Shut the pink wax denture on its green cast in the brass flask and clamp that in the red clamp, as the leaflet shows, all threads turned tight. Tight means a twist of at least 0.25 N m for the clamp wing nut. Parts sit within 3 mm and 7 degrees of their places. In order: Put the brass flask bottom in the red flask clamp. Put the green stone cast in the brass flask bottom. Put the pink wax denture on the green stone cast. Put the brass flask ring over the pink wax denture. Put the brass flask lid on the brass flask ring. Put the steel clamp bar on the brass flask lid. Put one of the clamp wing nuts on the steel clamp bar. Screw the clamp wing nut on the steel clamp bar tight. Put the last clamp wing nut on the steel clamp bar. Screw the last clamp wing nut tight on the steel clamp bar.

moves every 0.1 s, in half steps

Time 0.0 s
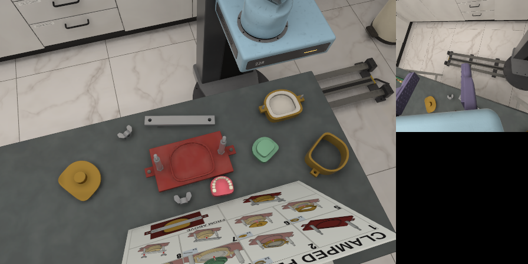C567 R484593374440559554576519563072e551544419

hold
R511512503497508497500
R529530506494518494500
R552554507488534487500
R577576506480550483500
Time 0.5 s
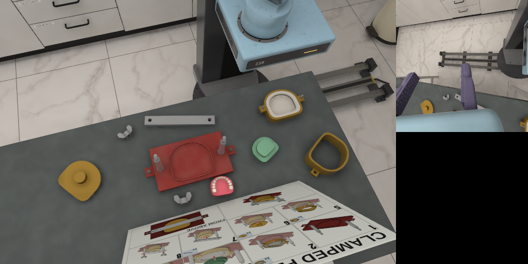C567 R493601376456567559587518545072e550544417

R593590496474560483500
R602594485470566484500
R606596469467570487500
R606594457464572492500
R604590449463570497500
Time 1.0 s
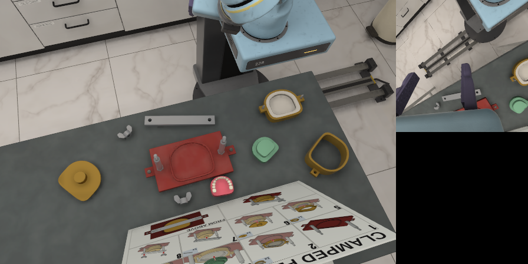C567 R521627368500587550597512480072e547545412

R601586448463570501500
R593582448466566506500
R585578451470562511500
R580574452471560513500
R571564457475556514500
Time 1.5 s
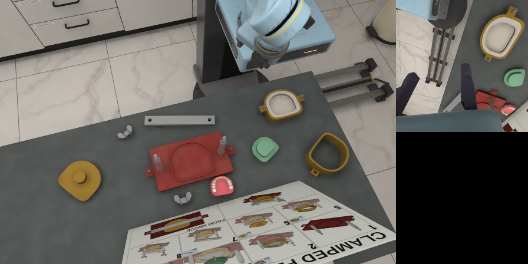C567 R544648355512597519569506428072e549546408

R563558462478550515500
R560558463480546517460
R555552466484544515460
R547548469486540515460
R533544479489528512465
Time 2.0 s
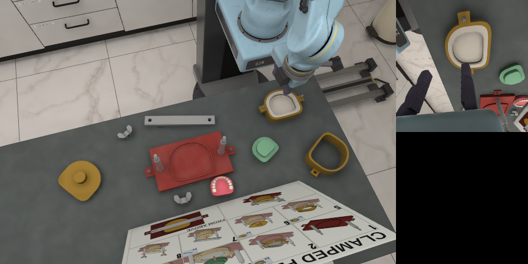C567 R559663346502600501533501406042e553548399

R516538491494514506500
R503522497499506503500
R499508498500502500500
hold
R500500500
hold
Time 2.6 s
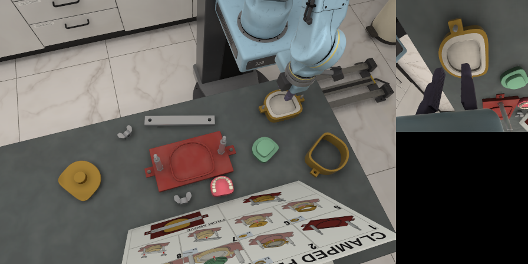C567 R560667346500600500529500404027e554550394

R497512490500502500500
R494528479500504500500
R495536476500504500500
R497534484
R499524490500502500500
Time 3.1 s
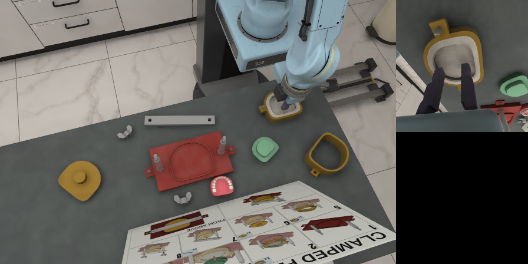C567 R559674342500600500527500404027e554553386

R500512492500502500516
R501504496
R501500496
R501500497
hold
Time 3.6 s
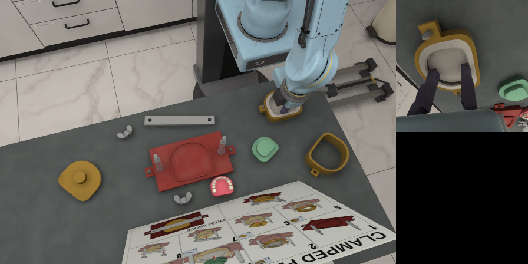C567 R559675340500600500526500404036e554554383

hold
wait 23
R497478499
R492456494
R471434482
R449424463
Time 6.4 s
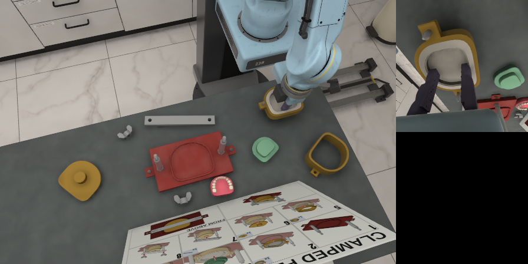C567 R556667338500600500526500404037e553552389

R434422455
R426420452
R423422448
R420424445500498500500
R415436442
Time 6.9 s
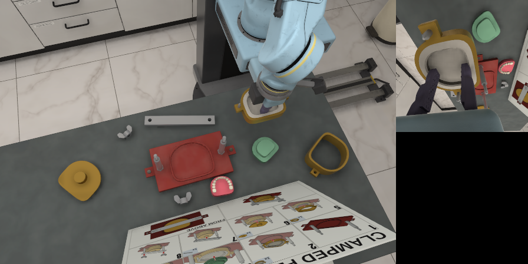C567 R537646325500600500527500404037e547550393

R410446440
R415464442
R423478448
R434490455
R443500463
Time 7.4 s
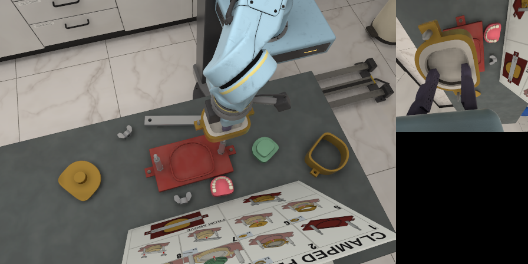C567 R514638310500600500528500404037e538557383

R440514460
R429534453
R442568461
R466594477
R487602491500498500500
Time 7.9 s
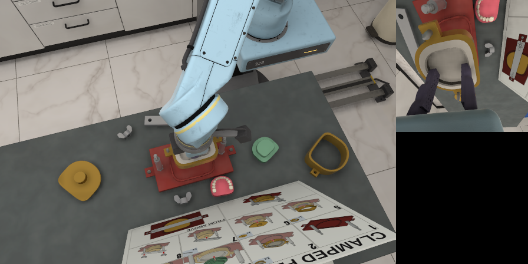C567 R499652301500600500528500404037e529568369

R497592499e479530473
R503568501e485524479
R503542501e494514487
R503520503e498506494
hold
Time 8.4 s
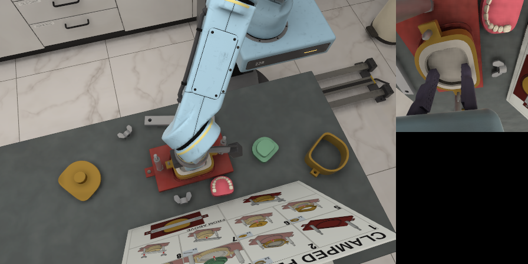C567 R499670300500600500528500404037e525574364

hold
hold
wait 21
R497498505501504502500
R496502508
R497506505
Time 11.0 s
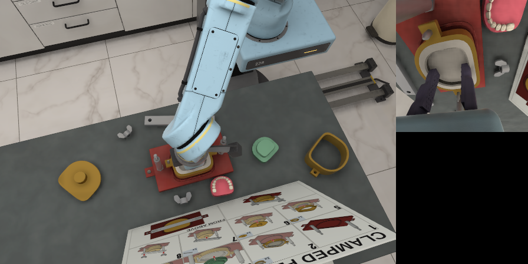C567 R498670301499600500527500404037e526573364

R498508501
R500508500
R501506502
R501508502
R500508500
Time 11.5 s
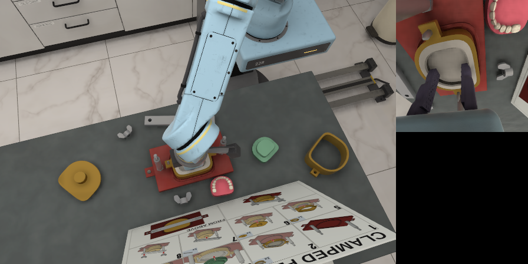C567 R498672301499600500527500404037e525574363

R500510500
R500500500
hold
hold
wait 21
R500500500500500500490
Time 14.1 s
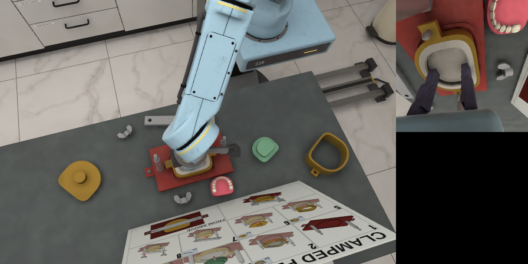C567 R498672301499600500527500404037e525574363

R500500500502500499490
R500500500502500499490
hold
R501488504500502500500
R503468510499504498500
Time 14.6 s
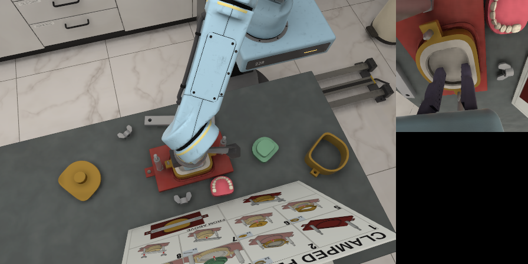C567 R498672302500600501526501403026e525574364

R516458531501516489529
R536464562504536474500
R554474580503552461500
R563482577499558456500
R572488557497558455500
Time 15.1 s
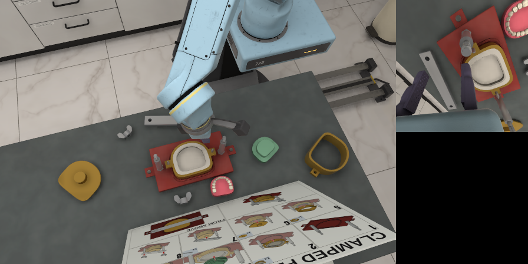C567 R507663315521598499496499400055e525564377

R578490528493560456500
R573492500489552464500
R564496484489542470500
R556498472488536474500
R562500462484536476500
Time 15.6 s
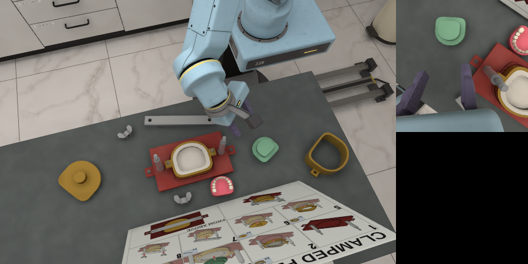C567 R527661317548583471448500415055e525560384

R560506463483536478500e482506501
R550516466484532482500
R534528475490522486500
R515536489
R502530499497502499500
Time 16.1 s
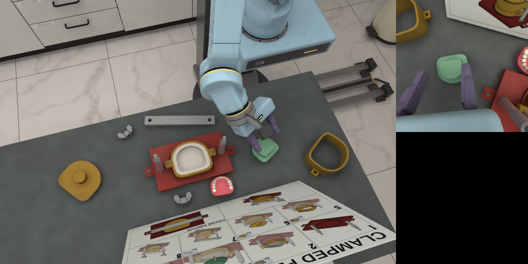C567 R539667310549572452429501429055e519563382

hold
hold
R500500500
R500502500
hold
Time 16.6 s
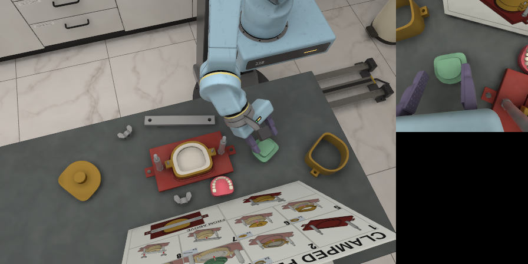C567 R539669310549572451429500429055e518564381

R503506497500502500500
R507516496500506500500
R508524493
R509524495502504499500
R508518498
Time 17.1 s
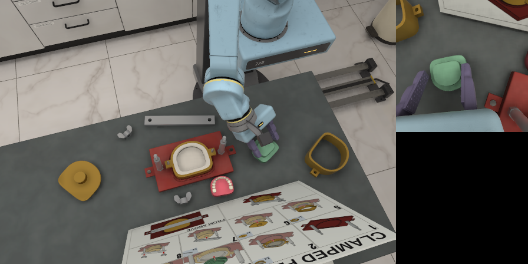C567 R540674309548572450427501432055e516567378

R507512502
R503508503
hold
R503504501500500500500
R503504501500500500484
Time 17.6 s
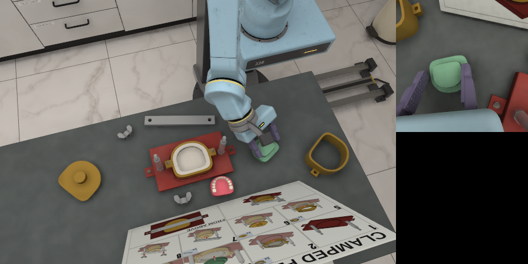C567 R541674309547572449427500432055e516567378

hold
hold
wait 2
R500504500
R500504500500500500490
hold
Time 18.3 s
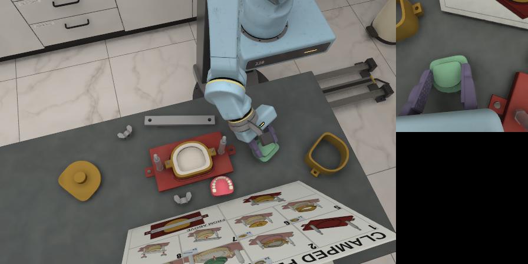C567 R541674309547572449427500432045e516567378

hold
hold
hold
R497482503
R490458509502502499500
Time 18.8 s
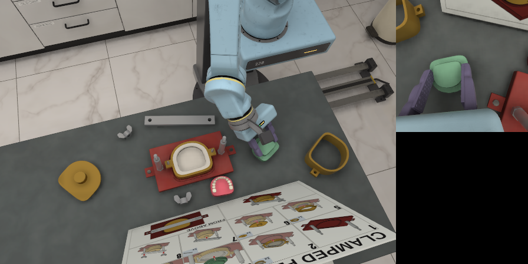C567 R541672310547572449426500432045e516566379

R467440529500506500500
R441436547500512500500
R422438558500516500500
R415440556500518500500
R409454543500520500500
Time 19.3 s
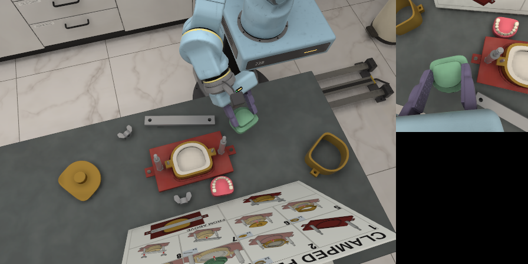C567 R522655323540572443418500443045e523555397

R411470523500520500500
R421488501500520500500e481502514
R429500486500520500500
R428514457499522498500
R428524428500524500500
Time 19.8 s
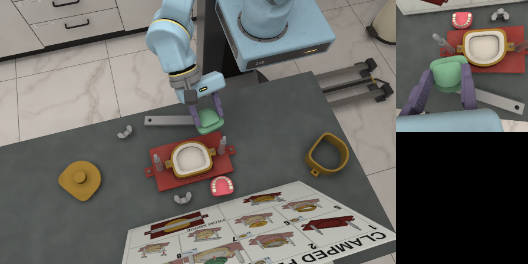C567 R501654318529571436408501460045e518556398

R440534414500522500500
R457538415498518501500
R475536439498512501500
R487530464
R496518487500502500500
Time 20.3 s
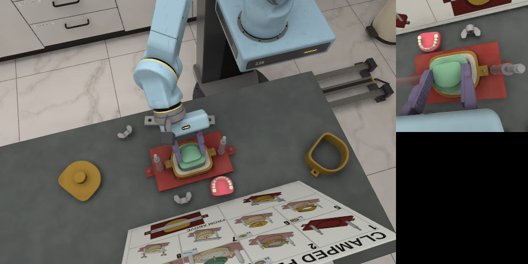C567 R492664302521571433404501471045e510566385

R499506496
hold
hold
R501500502500502500500
R501502504501504502500
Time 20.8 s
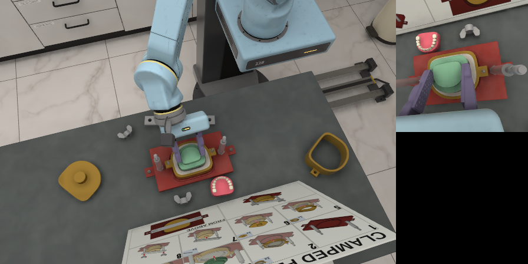C567 R492664302520572433404500472045e510567384

R502506506501506502500
R502510506500506500500
R499510503
R498510501
R500510500
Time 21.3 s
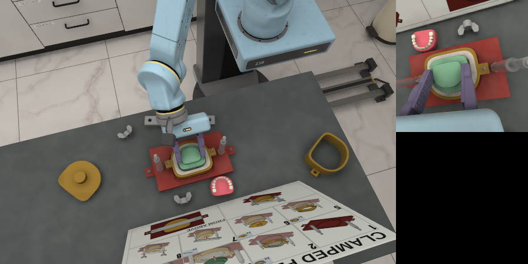C567 R492666303517572433403500475045e509567384

R500512500
R500512500e487508500
R500512500e488508502
R500508500
R500500500
